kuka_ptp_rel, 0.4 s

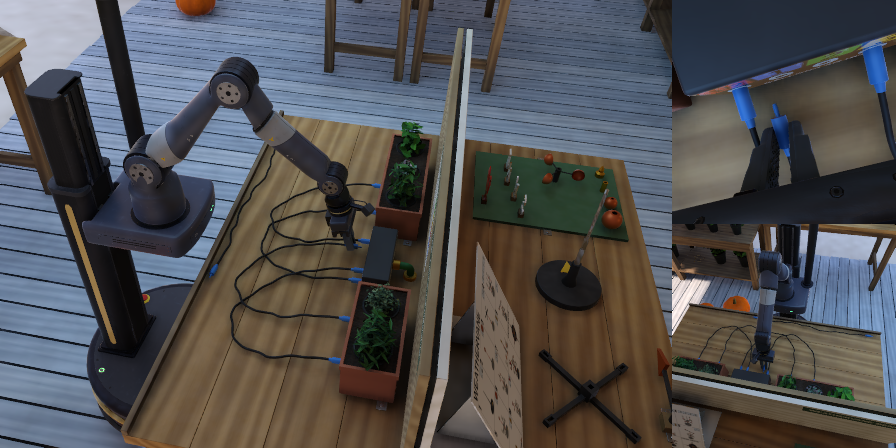R joints -1 48 82 0 35 1, 608 12 42, 25 0 -97, 1 -100 0, 12. Torso joints 498. Base. Camera 781 -1210 1222, -13 73 -67, 98 20 3

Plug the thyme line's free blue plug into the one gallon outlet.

PTP_REL {A1 1.30, A2 1.63, A3 -3.56, A4 0.25, A5 1.93, A6 -1.00}
GRIP(0.3)
